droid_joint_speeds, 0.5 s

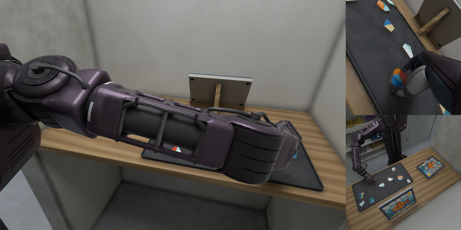R joints 118 110 -138 67 128 -46 -70, 269 -607 841, 2 0 -100, 99 15 2, 23, tips 13 14 105, 13 63 105, 5 37 55, -8 34 49, -18 33 44. Torso joints 670. Base. Camera -230 -351 1307, 87 -1 -50, -1 -100 0

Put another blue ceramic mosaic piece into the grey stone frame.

[-0.60, 0.03, 0.59, 0.77, -0.52, 0.30, 0.91, 0.89, 0.000, 0.000, 0.000, 0.000, 0.000, 0.000, 0.000, 0.002, -0.001, 0.000, 0.002, -0.002, 0.000, 0.002, -0.002, 0.000, 0.000, 0.000, 0.000]
